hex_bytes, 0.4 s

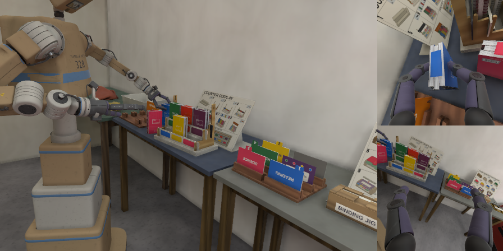R -201 219 913, 73 20 66, 68 -35 -65, 126, tips 0 -74 146, 0 74 147. L -122 368 1701, 77 58 -25, -55 42 -72, 27, tips 0 22 145, 0 -22 145. Base. Camera 506, 1 28 96, 100 -5 0

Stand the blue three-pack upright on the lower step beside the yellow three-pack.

80080080080080080000080080080080080080080C7FB7F6800800800E77800800800800800800800800800
